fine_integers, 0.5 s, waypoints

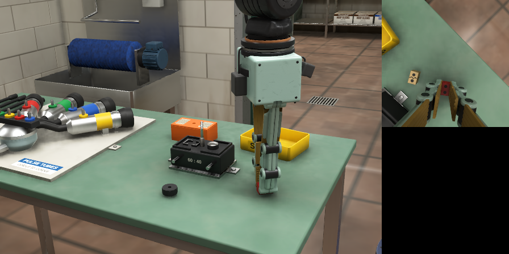R 802 -395 30, 0 0 -100, 80 60 0, 17. Camera 1541 -139 424, -82 -46 -35, -47 88 -4
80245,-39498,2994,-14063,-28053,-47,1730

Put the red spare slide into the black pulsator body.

80090,-40115,4693,-14186,-27992,-48,0
